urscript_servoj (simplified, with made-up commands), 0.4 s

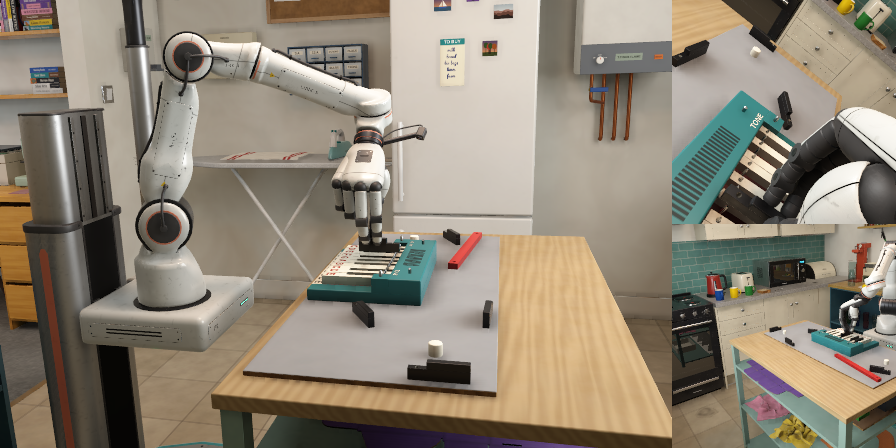R joints -25 7 106 -66 104 91, 510 66 102, 0 0 -100, 0 -100 0, 7, tips 21 53 177, 34 82 178, 9 81 178, -15 61 79, -31 60 72. Torso joints 409. Base. Camera 766 -1240 434, -24 94 -22, 97 24 -3
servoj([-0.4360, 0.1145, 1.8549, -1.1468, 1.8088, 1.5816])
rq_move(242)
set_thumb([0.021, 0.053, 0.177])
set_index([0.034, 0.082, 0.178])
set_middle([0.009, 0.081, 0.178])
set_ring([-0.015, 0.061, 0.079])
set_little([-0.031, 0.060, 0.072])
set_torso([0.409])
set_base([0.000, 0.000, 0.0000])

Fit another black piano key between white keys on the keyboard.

servoj([-0.4355, 0.1209, 1.8711, -1.1239, 1.7633, 1.5784])
rq_move(255)
set_thumb([0.021, 0.062, 0.174])
set_index([0.033, 0.077, 0.176])
set_middle([0.008, 0.076, 0.176])
set_ring([-0.015, 0.062, 0.079])
set_base([0.000, 0.000, 0.0002])
